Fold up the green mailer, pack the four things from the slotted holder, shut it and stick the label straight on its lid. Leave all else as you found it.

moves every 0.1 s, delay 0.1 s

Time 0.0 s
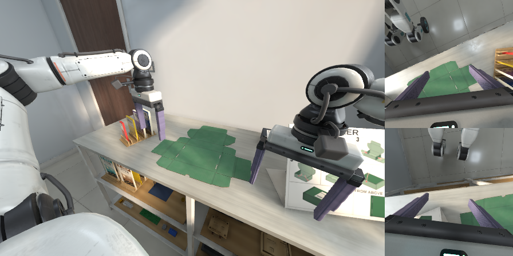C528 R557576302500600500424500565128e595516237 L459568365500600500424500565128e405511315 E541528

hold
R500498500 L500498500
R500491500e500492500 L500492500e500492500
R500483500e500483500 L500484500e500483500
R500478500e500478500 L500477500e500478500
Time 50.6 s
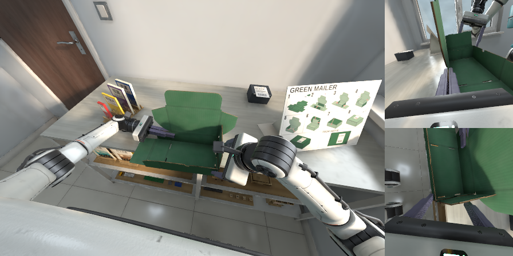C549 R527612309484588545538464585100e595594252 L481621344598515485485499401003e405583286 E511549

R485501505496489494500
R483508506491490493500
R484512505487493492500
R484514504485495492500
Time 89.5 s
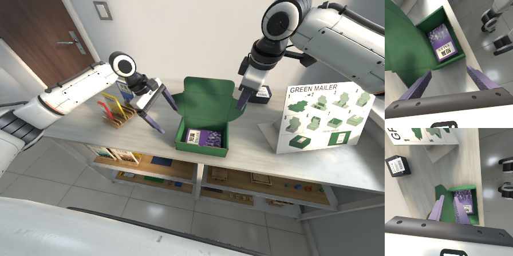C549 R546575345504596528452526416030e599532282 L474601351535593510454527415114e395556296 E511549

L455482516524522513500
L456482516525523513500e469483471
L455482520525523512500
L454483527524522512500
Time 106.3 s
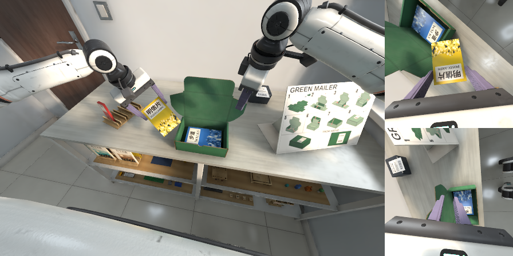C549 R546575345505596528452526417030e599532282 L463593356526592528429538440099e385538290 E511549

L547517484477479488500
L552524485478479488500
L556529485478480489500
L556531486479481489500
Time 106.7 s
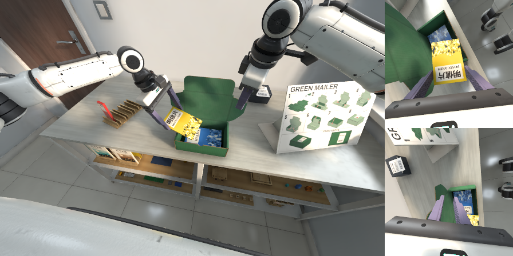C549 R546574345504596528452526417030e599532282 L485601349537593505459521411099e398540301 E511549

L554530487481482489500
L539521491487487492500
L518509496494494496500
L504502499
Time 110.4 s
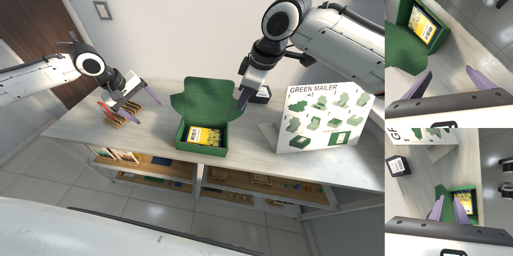C549 R546575345504596528452526416030e599532282 L451593355525591534424540448110e381539285 E511549

L443490509525523512500
L439494506524522512500
L438497504524522512500
L445499502521520511500
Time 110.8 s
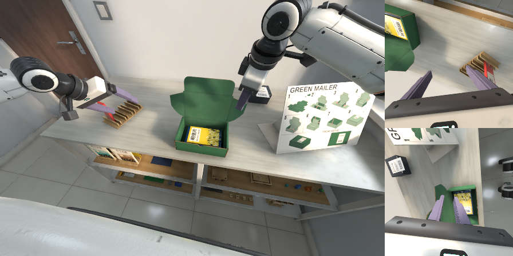C549 R546575345504596528452526416030e599532282 L425589359525577558407536493110e368536260 E511549

L455499502518516509500e494494462
L461499502516514508500e496499470
L463498502515513508500
L464498501514512507500
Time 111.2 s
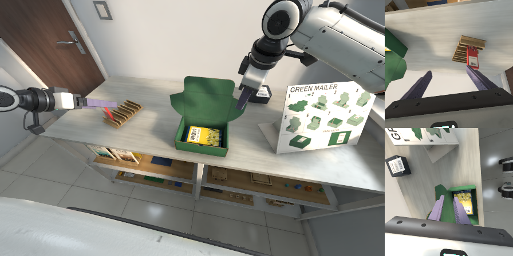C549 R546574345504596528452526416030e599532282 L405588359532563570405520525110e364533241 E511549

Re501500500 L465499501513511507500e500513485
Re500500501 L466499501514511507500e500523488
L472505506511510506500e501520499
L478513513506506504500
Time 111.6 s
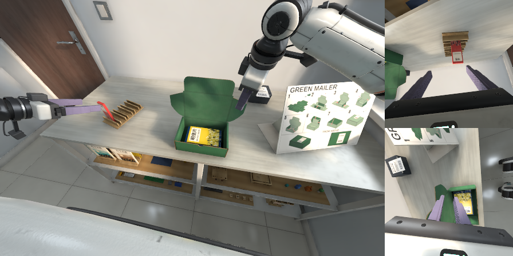C549 R546575345504596528452526417030e599532282 L390588360538552576410504543110e364538234 E511549

L486514514
L493509509501500501500
L496505505
L497505504
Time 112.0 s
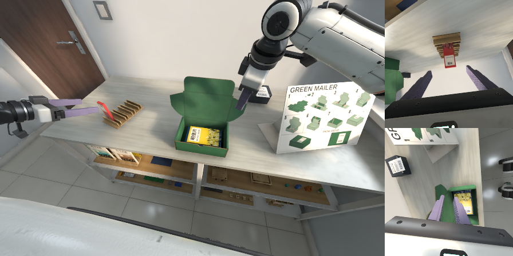C549 R546575345504596528452526417030e599532282 L384593364540550577411500546110e365541240 E511549

hold
hold
L500500500
hold
L500501501500500500463
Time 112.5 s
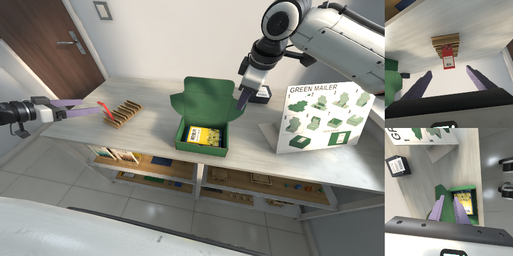C549 R546575345504596528452526416030e599532282 L384594365540550577411500546110e365541241 E511549

L503511508496501502500
L508525517491501504500
L511530522490500505500
L510526520493500504500
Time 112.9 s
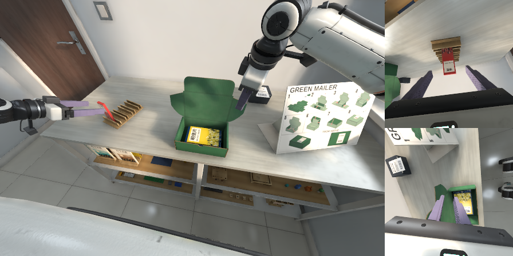C549 R546575345504596528452526417030e599532282 L386601370539558572412501547095e365539248 E511549

L507517514496500503500
L504509508
L501504503
L500502501
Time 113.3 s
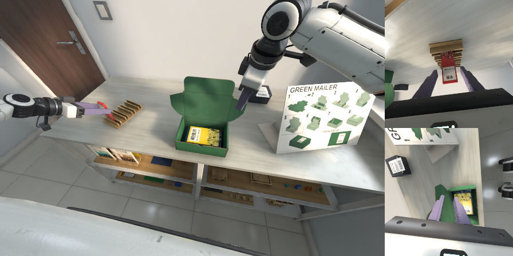C549 R546575345504596528452526417030e599532282 L389608376537563569412500547073e368536260 E511549

hold
hold
L500499500500500500460
L500499500500500500460
L500500500500500500460
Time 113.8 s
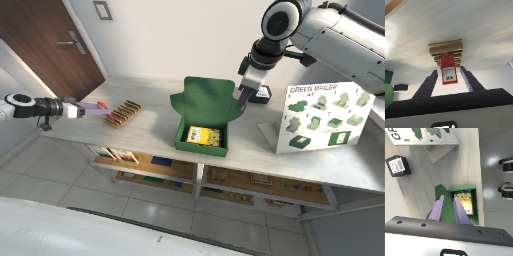C549 R546575345504596528452526416030e599532282 L389608376537563569412500547073e368536260 E511549

L500500500500500500460
L500500499500500500490
L500500500500500500490
L500500500500500500490
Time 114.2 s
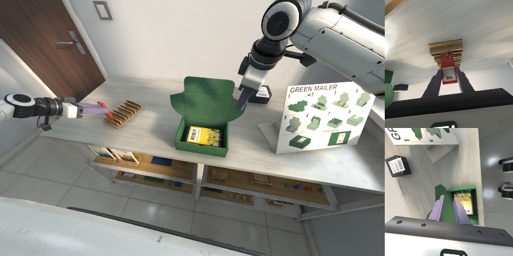C549 R546575345504596528452526416030e599532282 L389608376537563569412500547043e368536260 E511549

hold
hold
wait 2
L500487500
L501468500
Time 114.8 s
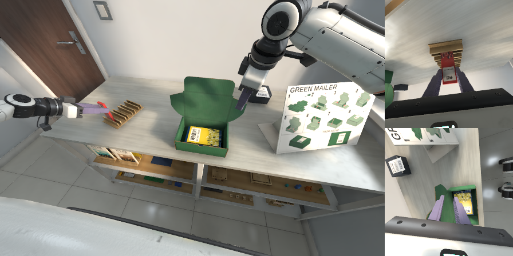C549 R546575345504596528452526416030e599532282 L389607376537563569412500547043e368536260 E511549

L514464492
L533472481
L548482475
L555490471499500499500
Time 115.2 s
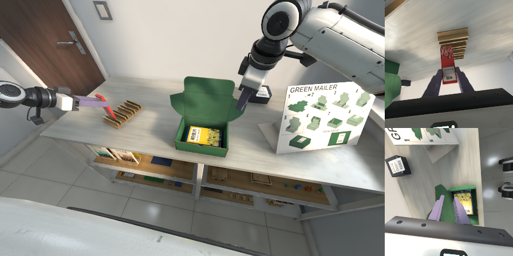C549 R546575345504596528452526416030e599532282 L399593371536563569411500547043e366537252 E511549

L554496474495496497500
L548500480489491494500
L544502486483486491500
L540504490477481489500
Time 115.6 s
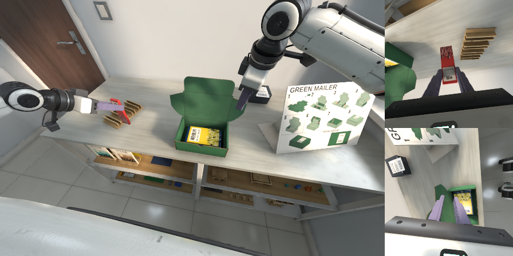C549 R546575345504596528452526416030e599532282 L421592360533568565408510537043e365538249 E511549

L539504492475478488500
L539504492475477487500
L540504491474477487500e519485543
L540504490474477487500e522485542
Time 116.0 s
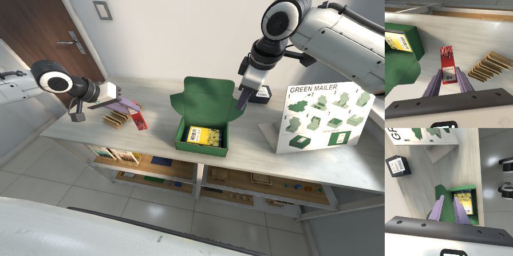C549 R546575345505596528452526417030e599532282 L439594356529584546406534496043e370533266 E511549

L540503491475477488500e523488538
L541503490475478488500e524490534
L542502490475478487500
L542501491475477487500
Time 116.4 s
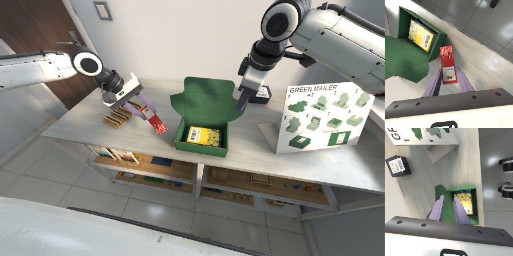C549 R546575345505596528452526417030e599532282 L457595352533592522423540450043e380527283 E511549

L546507491476478488500
L553515490477479488500
L558522490478480489500e530510526
L561525491479480489500e531513524
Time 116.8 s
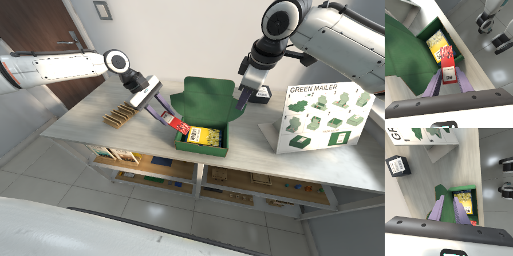C549 R546574345505596528452526417030e599532282 L480600348546589501453526416043e392528296 E511549

L559525492480481489500e529519520
L553523492482483490500e527521516
L538517495488488493500
L518508498495494496500
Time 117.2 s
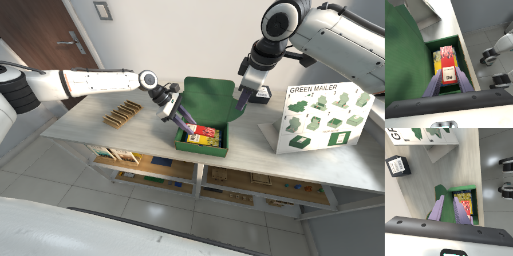C549 R546575345505596528452526416030e599532282 L504611344560579489479502402043e406536306 E511549

L505501500499497498500
hold
hold
L500500501
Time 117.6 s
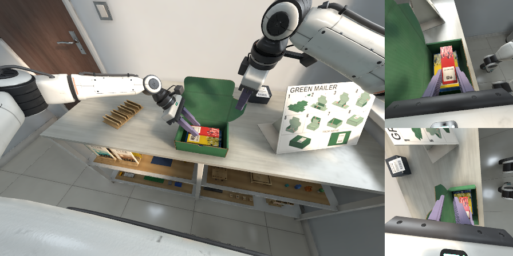C549 R546575345504596528452526416030e599532282 L507612344562578490484500401043e408538307 E511549

hold
L500501501
L501503506
L503508510499501500500
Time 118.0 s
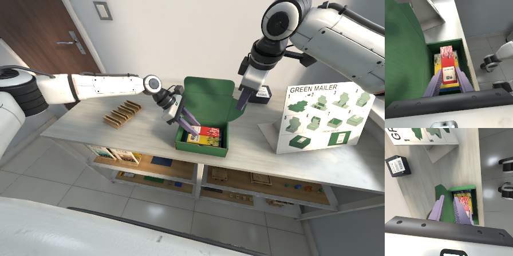C549 R546575345504596528452526416030e599532282 L507612345562578490483501401043e408538307 E511549

L502518507
L500525502
L500519501
L500509501
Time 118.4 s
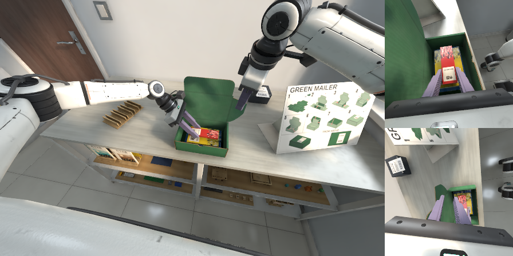C549 R546575345504596528452526416030e599532282 L508620347562578488482499402043e412543308 E511549

L500503500
hold
hold
L500500500500500500512
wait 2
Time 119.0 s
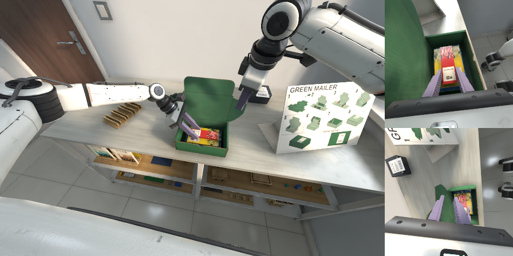C549 R546575345504596528452526416030e599532282 L508622347562578489483500402043e412545308 E511549

hold
hold
L495492501
L488480502
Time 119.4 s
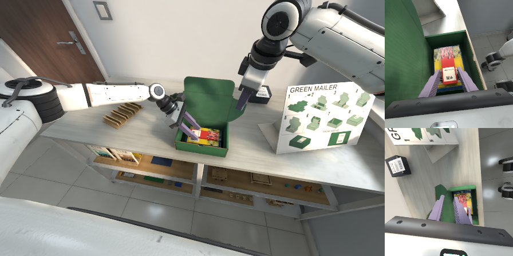C549 R546575345504596528452526416030e599532282 L508622347562578489483500402055e412545308 E511549

L485472502503507501500
L486471500507517502500e499484501
L488473499509525502500e508485505
L489477498511531503500
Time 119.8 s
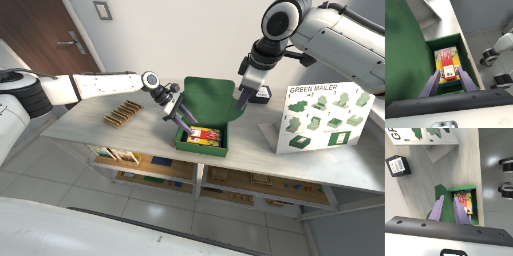C549 R546575345504596528452526416030e599532282 L502611348559579486471505404055e409539307 E511549

L487480499513533503500
L487481499513533503500
L487481499512533503500
L487481500512533504500e516485505
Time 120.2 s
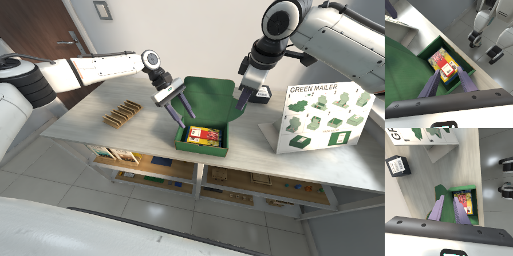C549 R546574345504596528452526416030e599532282 L496601347546585475429519432055e414534310 E511549

L486481501513533504500e514482504
L486481502513533503500e510484502
L486481502513533503500e506485500
L487481502513533503500e505486500
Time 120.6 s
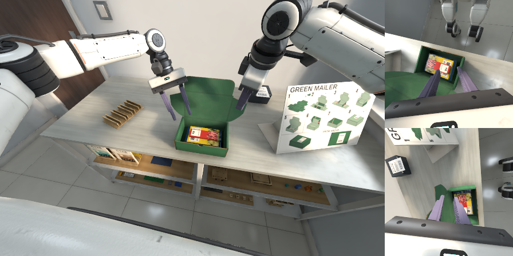C549 R546575345504596528452526416030e599532282 L490592348528592474405523480055e419528311 E511549

L488481502513533503500e503485499
L488482504513533503500e501485498
L490485506513533504500e502487498
L495489509513533504500e502490498
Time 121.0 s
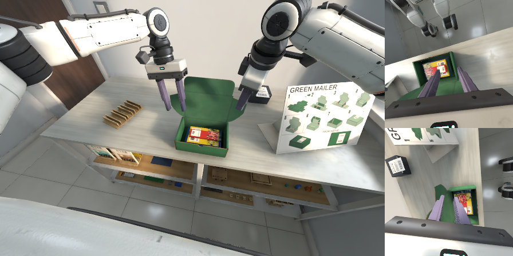C549 R546575345504596528452526416030e599532282 L485584349512598483408517534055e420521310 E511549

L498491510512534503500e502493499
L499491511512534503500e499494498
L500492511513533503500e496493497
L500491511513533503500e493494496
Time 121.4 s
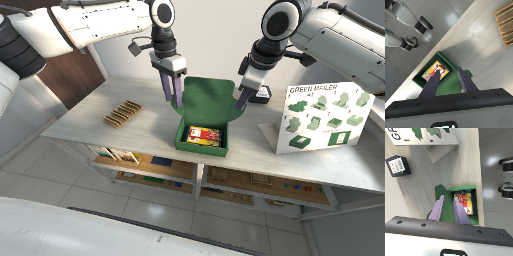C549 R546575345504596528452526416030e599532282 L483579353502600499437502578055e421517310 E511549

L500491511513533503500e490494495
L501491511513533503500
L501493508510526502500
L501496505506514501500
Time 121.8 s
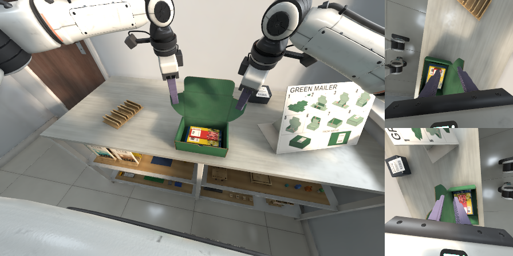C549 R546575345504596528452526416030e599532282 L483575358502598519484482597055e417515308 E511549

L500498503503506500500
L501498501501503500500
L500499500500502500500
L500500500
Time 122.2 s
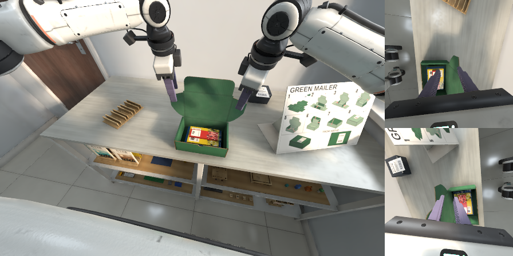C549 R546575345504596528452526416030e599532282 L483574360504597524499476597055e415515307 E511549

hold
hold
R502502512497493499500 L503504514498505502475
R505505525494485497500 L505508526495510503500
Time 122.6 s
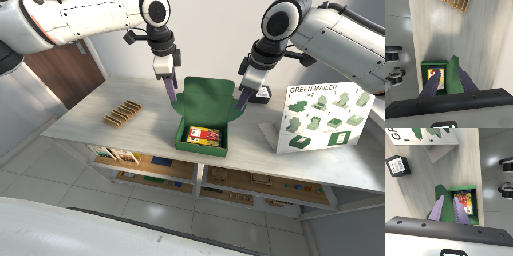C549 R546575345504596528452526416030e599532282 L483574360504597524499476597055e415515307 E511549

R506507530493483497500 L505509526495510503500
R506506528493483497500 L503507519497508502500
R504503521495486498500 L501508511498505502500
R503504515497491499500 L500513506498503502500
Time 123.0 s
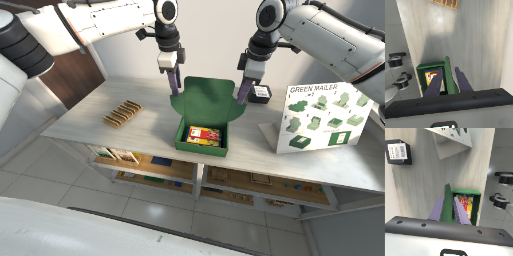C549 R548577357503598518474518405030e590530287 L485577370503599516514484598030e425518311 E511549

R502515507497495499500 L500518502497501501500
R500525499496498500500 L500520498497500500500
R499524497497500500500 L500517497498500500500
R499517497498500500500 L499513498498500501500e501503500
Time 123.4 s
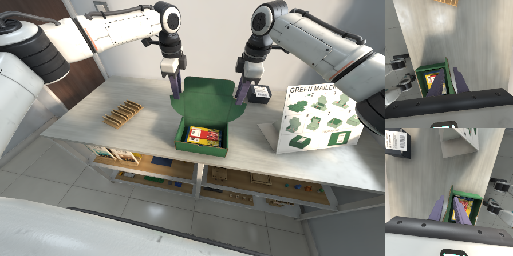C549 R549583360502599511483511402030e584532289 L485584371502599511517489598030e428522312 E511549

R499509498 L499507499
hold
hold
hold
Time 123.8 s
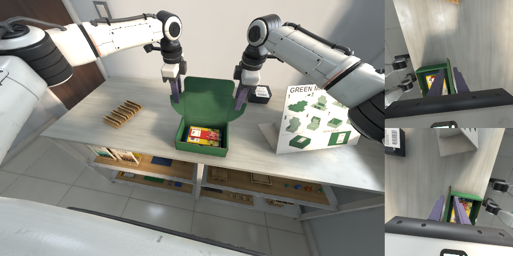C549 R549588359502600509483510402030e584535289 L485588370501600509517491598030e429523313 E511549

R500500500500501500470 L500500500500500500470
hold
hold
hold
hold
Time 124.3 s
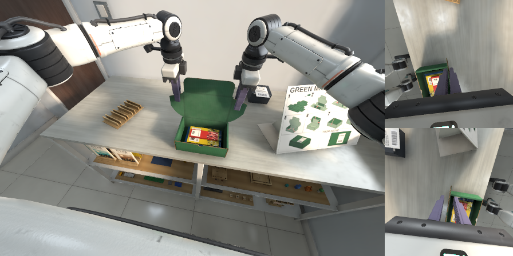C549 R549588359502600509483510402024e584535289 L485588370501600509517491598003e429523313 E511549

L501499500
hold
hold
R500499498500504501500 L500499497501496499500
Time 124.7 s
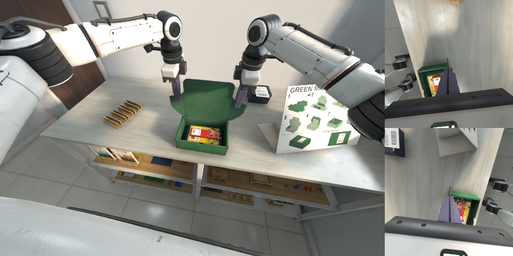C549 R549588359502600509483509402002e584535289 L485588370501600509517491598002e429523313 E511549

R499500493501511501500 L500500493501488498500
R498500490501516502500 L499500490501483498500
R497500491500518502500 L499500490500482498500
R497501493500518502500 L500501493499482498500
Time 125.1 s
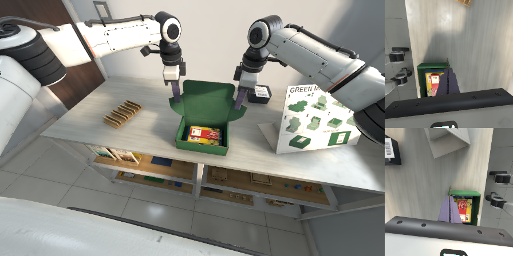C549 R548588356502599511465511407002e587536288 L485588367501599511498489599002e426523312 E511549

R497501495500518502500e504499498 L501501495499482498500
R497500496500518502500 L501500496500482498500e498496499
R497500496500518502500 L501500496500482498500
R497500496500518502500 L502500496499482498500
